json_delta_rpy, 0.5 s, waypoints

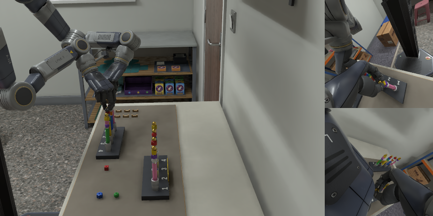R 412 -26 939, 0 0 -100, 75 -66 0, 4, tips 15 37 124, 24 57 125, 6 56 125, -10 43 56, -22 42 51. L 412 85 939, 0 0 -100, 65 76 0, 4, tips 15 -37 124, 24 -54 125, 6 -57 125, -10 -43 56, -22 -41 51. Base. Camera 631 -1270 1462, -1 92 -39, 100 0 -3

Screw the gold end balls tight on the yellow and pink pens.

{"right": {"position": {"x": 0.5, "y": 0.1, "z": -0.4}, "rotation": {"roll": 0.0, "pitch": 0.2, "yaw": 17.3}, "grip": 0.13, "thumb": {"thumb_x": 0.1, "thumb_y": -4.8, "thumb_z": 0.3}, "index": {"index_x": 0.3, "index_y": 5.0, "index_z": -0.2}, "middle": {"middle_x": 0.0, "middle_y": 5.2, "middle_z": -0.2}, "ring": {"ring_x": -0.1, "ring_y": 0.3, "ring_z": -0.1}, "little": {"little_x": 0.4, "little_y": 0.0, "little_z": -0.1}}, "left": {"position": {"x": 0.4, "y": -0.6, "z": 0.2}, "rotation": {"roll": 0.1, "pitch": 0.2, "yaw": 17.0}, "grip": 0.13, "thumb": {"thumb_x": 0.3, "thumb_y": 4.6, "thumb_z": 0.3}, "index": {"index_x": 0.2, "index_y": -5.5, "index_z": 0.2}, "middle": {"middle_x": 0.0, "middle_y": -5.5, "middle_z": 0.2}, "ring": {"ring_x": -0.1, "ring_y": -0.3, "ring_z": -0.2}, "little": {"little_x": 0.4, "little_y": 0.0, "little_z": 0.0}}, "base": {"forward": -0.1, "left": 0.2, "turn_left": 0.0}}
